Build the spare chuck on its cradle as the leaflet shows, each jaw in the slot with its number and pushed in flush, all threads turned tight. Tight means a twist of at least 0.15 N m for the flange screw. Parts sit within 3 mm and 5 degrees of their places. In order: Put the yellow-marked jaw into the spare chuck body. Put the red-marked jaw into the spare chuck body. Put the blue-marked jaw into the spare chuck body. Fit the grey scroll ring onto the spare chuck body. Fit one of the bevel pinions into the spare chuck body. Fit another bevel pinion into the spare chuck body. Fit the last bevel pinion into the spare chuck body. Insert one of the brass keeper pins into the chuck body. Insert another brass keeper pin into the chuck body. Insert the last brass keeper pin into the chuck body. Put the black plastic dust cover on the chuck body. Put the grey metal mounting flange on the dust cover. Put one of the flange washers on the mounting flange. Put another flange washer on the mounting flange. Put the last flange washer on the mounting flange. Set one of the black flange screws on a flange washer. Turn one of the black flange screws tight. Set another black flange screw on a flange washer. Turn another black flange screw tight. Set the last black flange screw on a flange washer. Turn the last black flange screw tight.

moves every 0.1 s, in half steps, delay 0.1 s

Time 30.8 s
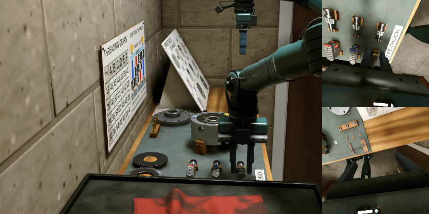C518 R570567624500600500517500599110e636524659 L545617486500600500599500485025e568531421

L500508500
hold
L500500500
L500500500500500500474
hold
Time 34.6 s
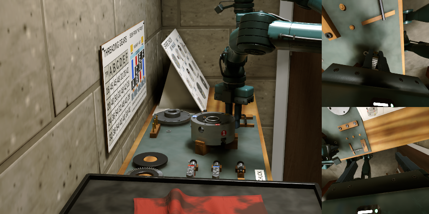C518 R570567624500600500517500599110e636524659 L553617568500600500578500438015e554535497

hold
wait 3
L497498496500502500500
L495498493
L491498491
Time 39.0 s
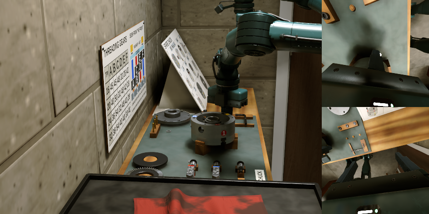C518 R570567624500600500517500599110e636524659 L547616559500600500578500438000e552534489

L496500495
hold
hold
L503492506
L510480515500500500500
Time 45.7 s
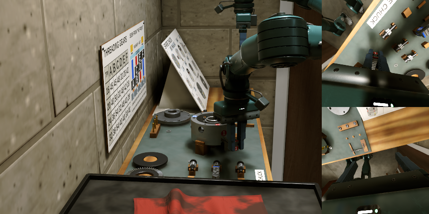C518 R570567624500600500517500599110e636524659 L547615516500600500407500463015e553532447

L498512504
hold
L500498500500500500500
L500498500
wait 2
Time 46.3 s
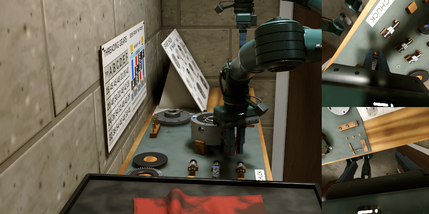C518 R570567624500600500517500599110e636524659 L546617517500600500407500463015e553533447

hold
L496498503
L493498508500502500500
L493498512
L493498512
L494498511
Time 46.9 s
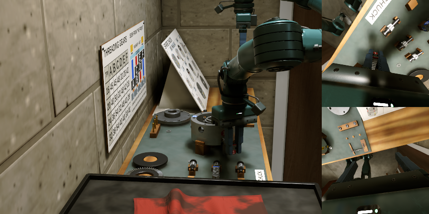C518 R570567624500600500517500599110e636524659 L545617519500600500407500464015e553534449

L496500507
L497500505
hold
hold
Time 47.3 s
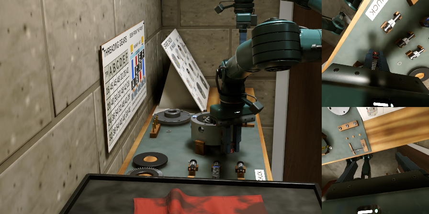C518 R570567624500600500517500599110e636524659 L544617520500600500407500464015e552534450

hold
L493500517
L487500532
L486500534
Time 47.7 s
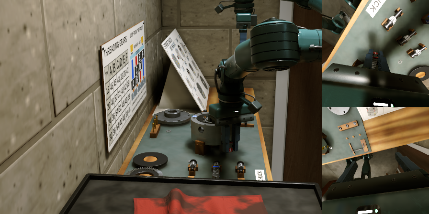C518 R570567624500600500517500599110e636524659 L543617523500600500407500464015e551534454

L490500527e495500527
L495500513e498494517
L498502504500500500510
L500502500500500500505
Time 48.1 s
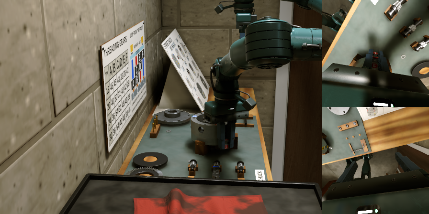C518 R570567624500600500517500599110e636525659 L542617527500600500407500464016e551534457

hold
hold
hold
L502498492
L505496487
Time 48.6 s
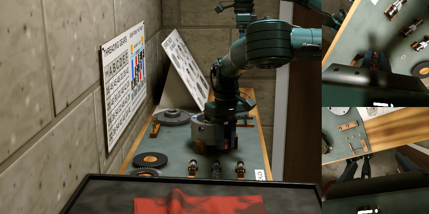C518 R570567624500600500517500599110e636525659 L542617527500600500407500464020e551534457

L506496485
L506498485
L503498490
hold
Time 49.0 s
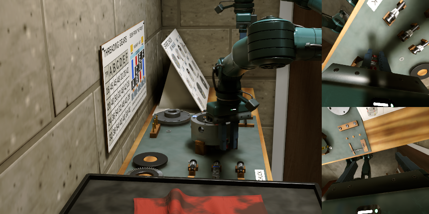C518 R570567624500600500517500599110e636525659 L543616524500600500407500464020e551533454

L500500500
L500500500500500500479
hold
hold
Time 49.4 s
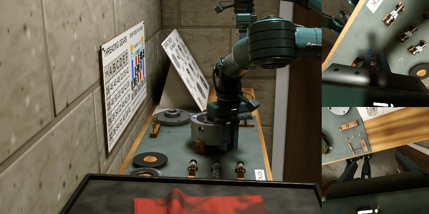C518 R570567624500600500517500599110e636525659 L543616524500600500407500464010e551533454

hold
hold
L497500505
L496500512
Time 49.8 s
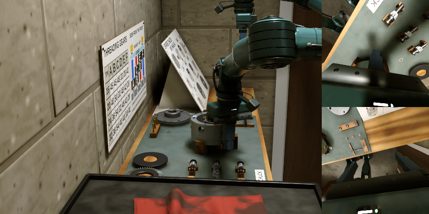C518 R570567624500600500517500599110e636525659 L543616524500600500407500464000e551533454

L495500518
L493500521
L493500517
L494500511
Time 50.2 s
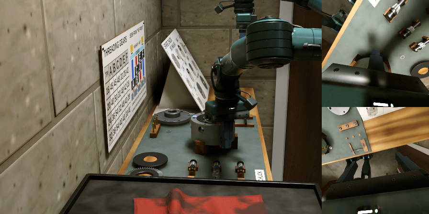C518 R570567624500600500517500599110e636525659 L542616527500600500407500464000e551534458

hold
hold
hold
L501492494
L506482485
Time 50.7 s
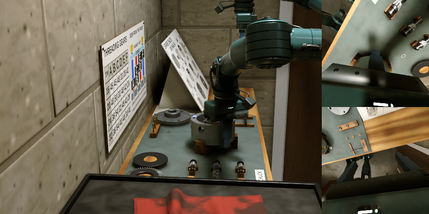C518 R570567624500600500517500599110e636525659 L542616528500600500407500464000e551534457

L507460483
L505440487498496499532
L500434487498486499500e510460482
L496440486500474500500e510462481
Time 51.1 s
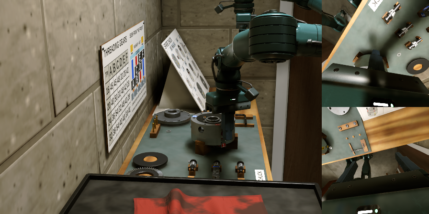C518 R570567624500600500517500599110e636525659 L543606525500600500408500462004e553527453

L490456476500452500500e512472474
L489476467500432500500e512484470
L485490460500416500500e513490468
L485496456500406500500e515492465
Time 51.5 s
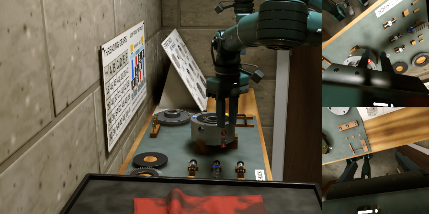C518 R570567624500600500517500599110e636524659 L540597519500600500431500428032e555523446

L483498452500400500500e516494463
L483500452500400500500e516496463
L484502455500400500500e515496467
L484500455500402500500e517494468
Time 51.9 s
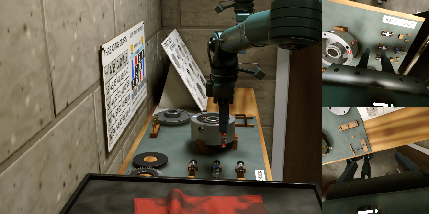C518 R570567624500600500517500599110e636524659 L537597508500600500498500400032e559522438

L482500454500400500500e517496468
L482500454500400500500e517500468
L482500454498400499500e517496473
L484502455498404499500e516498475
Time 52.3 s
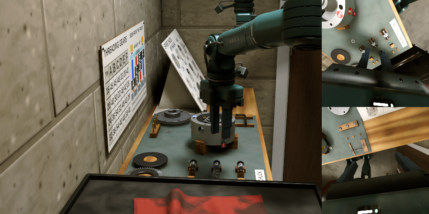C518 R570567624500600500517500599110e636524659 L533597498500600501567500426032e563521431

L487510461500416500500e514502478
L489522467500428500500
L492536477500450500500
L495546488500472500500
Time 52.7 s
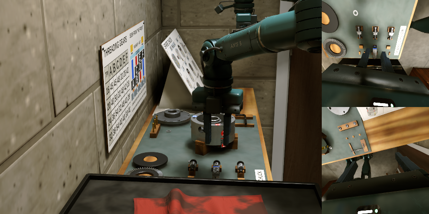C518 R570567624500600500517500599110e636525659 L530601490500600500597500477032e565523427

L498542495500488500500
L498528499
L500514500
hold
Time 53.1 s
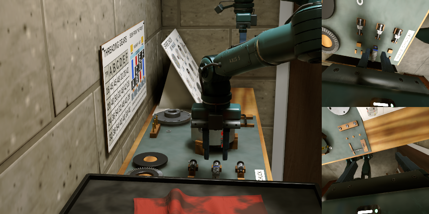C518 R570567624500600500517500599110e636524659 L530608489500600500599500485032e564526427

hold
L500500500
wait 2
L500512500500500500494
L500524500
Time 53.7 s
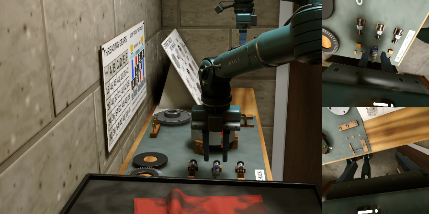C518 R570567624500600500517500599110e636524659 L530609489500600501599500485030e564526427

L501538498
L501544498e490514510
L501536498
L500522500
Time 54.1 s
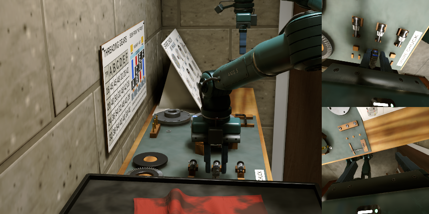C518 R570567624500600500517500599110e636524659 L530618489500600500599500485026e562529429

hold
L500502500
L500500500499500502474
hold
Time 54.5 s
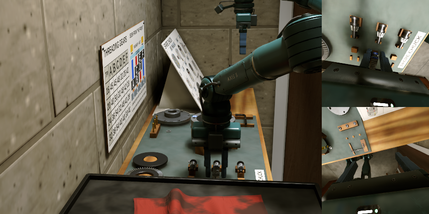C518 R570567624500600500517500599110e636524659 L530619488500600500599500485018e562530429

hold
hold
hold
hold
L500480500
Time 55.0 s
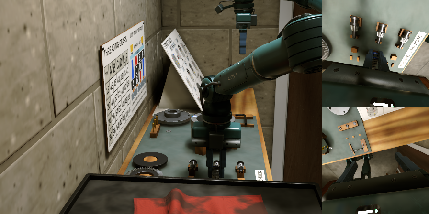C518 R570567624500600500517500599110e636524659 L530619488500600500599500485015e562530429

L500458500
L500434500
L499418502e514466492
L496416507498494499500e511460501
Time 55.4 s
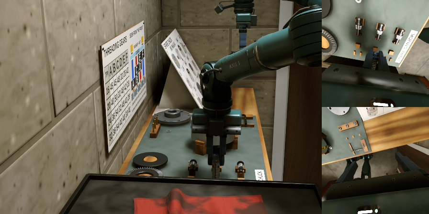C518 R570567624500600500517500599110e636524659 L530606489499600500599501485015e565525427

L492424519498486499500e502464513
L482442542500472500500e486472534
L470462563500454500500e470480559
L459480585500436500500e460484585
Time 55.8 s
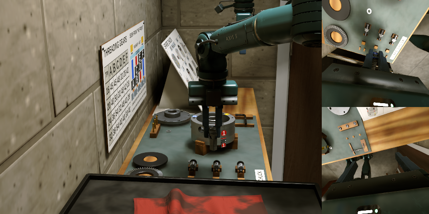C518 R570567624500600500517500599110e636524659 L526593497500600500600500507015e562518434

L452494601500426500500e457492604
L450500609500422500500e460500615
L449500611499420502500e470506618
L449500611501418503500e479512623
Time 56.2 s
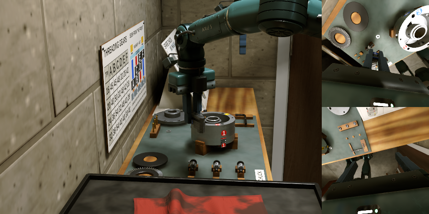C518 R570567624500600500517500599110e636524659 L515593520501600499580500560015e553518459

L450500609501418503500e489518626
L452504601499422502500
L456508594499430502500
L467524573501446503500
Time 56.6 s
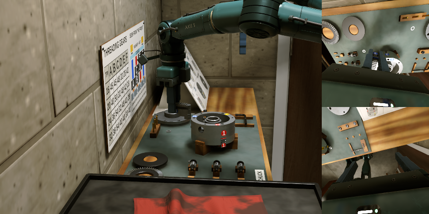C518 R570567624500600500517500599110e636524659 L505594543501600499533500594015e552525486

L480540549501462503500
L494556524502478501500
L504566505500492500500
L508570498
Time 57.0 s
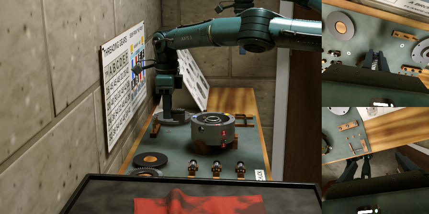C518 R570567624500600500517500599110e636524659 L503605550500600500515500599015e554535496

L509566496e499528497
L508548498e500518500
L505530498e501512498
L504514500e500506500
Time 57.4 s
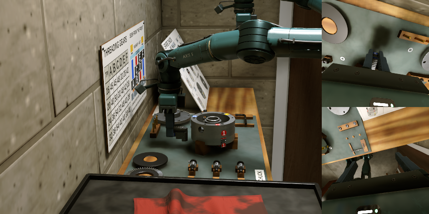C518 R570567624500600500517500599110e636524659 L505616549500600500515500599015e554540496

hold
hold
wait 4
L504500497
L508502498
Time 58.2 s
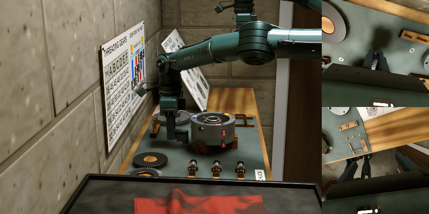C518 R570567624500600500517500599110e636524659 L505617549500600500515500599015e553540496

L511504497
L515502497
L515500497
L511498497
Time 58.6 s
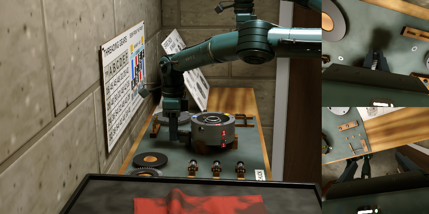C518 R570567624500600500517500599110e636524659 L508618549500600500515500599015e553538493

hold
hold
hold
L520500497
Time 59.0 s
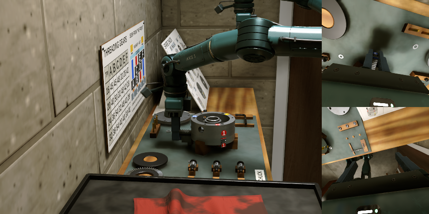C518 R570567624500600500517500599110e636524659 L509617548500600500515500599015e552538492

L538500493
L539500491
L528500495e498482487
L514500496e500488496
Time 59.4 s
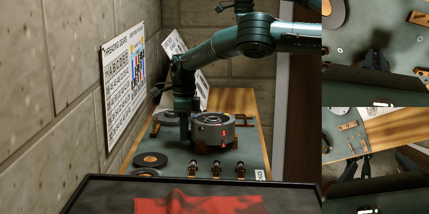C518 R570567624500600500517500599110e636524659 L516617547500600500515500599015e551533488

L505502498500500500510e501494498
L501502498500500500505
hold
hold
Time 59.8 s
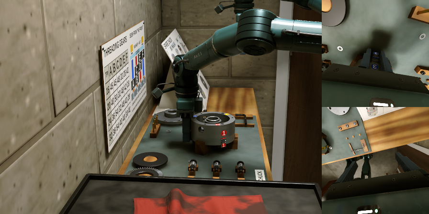C518 R570567624500600500517500599110e636525659 L516617547500600500515500599020e552533487

L499498502
L494498503
L487496502
L483496502
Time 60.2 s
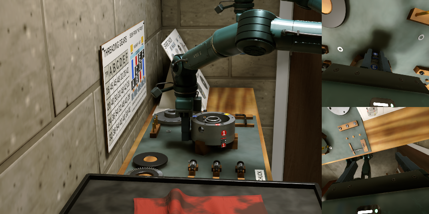C518 R570567624500600500517500599110e636525659 L515617547500600500515500599020e552533488

L482496504500498500500
hold
L497498501
hold
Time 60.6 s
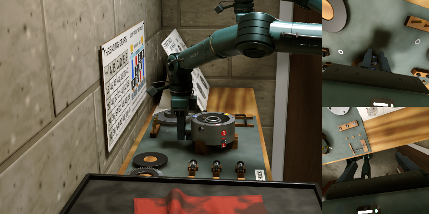C518 R570567624500600500517500599110e636525659 L513616548500600500514500599020e552534489

L500500500500500500479
hold
hold
hold
hold
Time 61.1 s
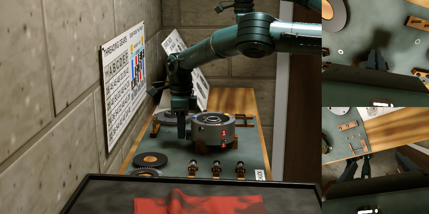C518 R570567624500600500517500599110e636525659 L513616548500600500514500599000e552534489

hold
L503500499
L508500498
L514498496
